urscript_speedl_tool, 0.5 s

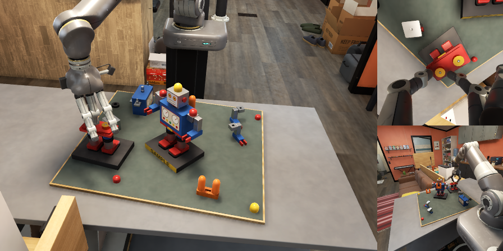R -286 587 799, 1 100 -2, 59 -3 -81, 32, tips 0 -29 176, 30 125 157, 0 27 178, -30 119 162. Base. Camera 752, 3 60 80, 100 -5 0

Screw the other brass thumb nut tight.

speedl(in_tool([0.002, 0.000, 0.007, -0.01, 0.04, -1.59]), a=5)
rq_move(200)
set_thumb([0.000, 0.000, 0.000])
set_index([0.000, 0.000, 0.000])
set_middle([0.000, 0.000, 0.000])
set_ring([0.000, 0.000, 0.000])
set_base([0.000, 0.000, 0.000])
